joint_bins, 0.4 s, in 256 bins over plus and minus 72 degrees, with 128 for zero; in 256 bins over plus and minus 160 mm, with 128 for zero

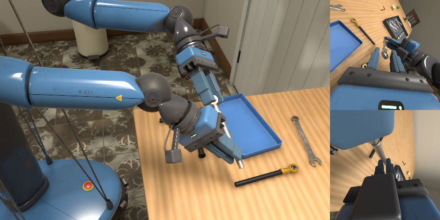R joints -31 21 63 -21 -36 -61, 653 79 106, 75 21 -63, 61 14 78, 11. L joints 13 -2 95 57 -59 150, 568 165 160, 69 -58 -44, -29 -77 56, 32. Torso joints 780. Camera 715 -350 627, -34 64 -69, 88 47 0

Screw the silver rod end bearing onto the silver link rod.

128 128 128 128 128 128 0 128 128 129 127 128 153 0 128
